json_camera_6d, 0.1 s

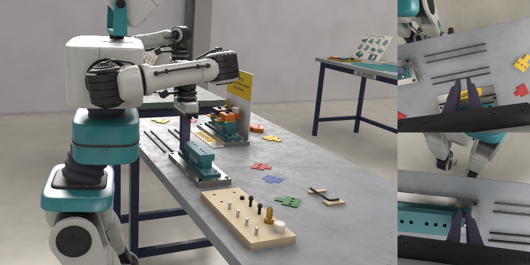R -50 52 1598, -5 96 28, -34 -28 90, 12. L -81 -120 1818, -5 96 28, -32 -28 90, 17. Base. Camera 546, 5 -96 -28
{"right": {"position": [-0.050, 0.052, 1.598], "rotation": [-0.940, 0.051, -0.336, -0.336, -0.281, 0.899], "gripper": 0.012}, "left": {"position": [-0.081, -0.120, 1.818], "rotation": [-0.945, 0.046, -0.324, -0.323, -0.279, 0.904], "gripper": 0.017}, "base": [0.000, 0.000, 0.000]}

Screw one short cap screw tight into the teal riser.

{"right": {"position": [-0.050, 0.052, 1.597], "rotation": [-0.986, -0.090, 0.143, 0.162, -0.270, 0.949], "gripper": 0.000}, "left": {"position": [-0.081, -0.120, 1.818], "rotation": [-0.945, 0.046, -0.324, -0.323, -0.280, 0.904], "gripper": 0.017}, "base": [0.000, 0.000, 0.000]}
